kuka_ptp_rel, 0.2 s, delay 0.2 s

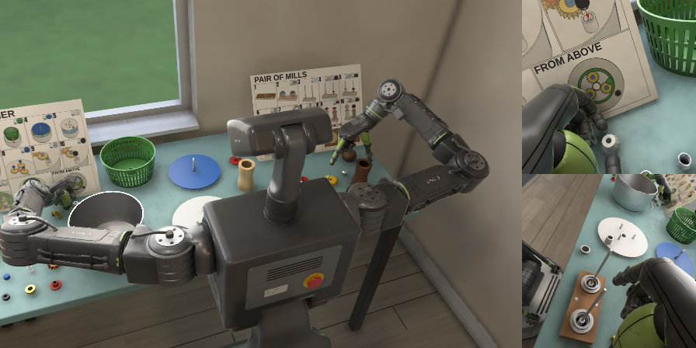R joints 88 87 -73 104 132 -96 -51, 305 -359 219, -25 4 -97, 18 98 -1, 72, tips 15 -12 123, 16 106 124, 6 44 74, -10 40 66, -21 39 59. L joints 81 64 -108 66 132 -29 -17, 566 426 7, 3 -37 -93, -100 -1 -3, 15, tips 17 -25 106, 18 -67 107, 6 -44 72, -10 -40 64, -21 -39 58. Torso joints 370. Base. Camera -544 294 1079, 68 -30 -67, -35 -94 6

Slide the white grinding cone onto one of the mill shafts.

R: PTP_REL {A1 0.02, A2 0.04, A3 0.01, A4 0.06, A5 0.02, A6 0.00, A7 0.02}
R: GRIP(71.7)
L: PTP_REL {A1 -0.03, A2 -0.03, A3 0.01, A4 -0.02, A5 -0.10, A6 0.05, A7 -0.01}
L: GRIP(5.3)
L: SET_thumb({thumb_x -0.2, thumb_y -0.9, thumb_z 0.0})
L: SET_index({index_x -0.1, index_y 1.1, index_z -0.1})
L: SET_middle({middle_x 0.0, middle_y 0.0, middle_z -1.0})
L: SET_ring({ring_x 0.0, ring_y 0.1, ring_z -1.0})
L: SET_little({little_x 0.7, little_y -1.1, little_z -1.5})
SET_base({forward 0.2, left 0.0, turn_left -0.06})
